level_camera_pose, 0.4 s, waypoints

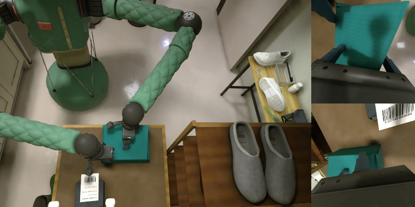R -69 1010 181, 35 93 -8, -94 34 -4, 0. L -2 994 288, -13 98 -16, -4 16 99, 110. Base. Camera 1133, 13 90 42, 99 -14 0
R483752295535593492406534496000 L499748322487598484496516599110 B500500500

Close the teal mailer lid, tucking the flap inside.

R483754296534594493406534496000 L499751330486599499496501600110
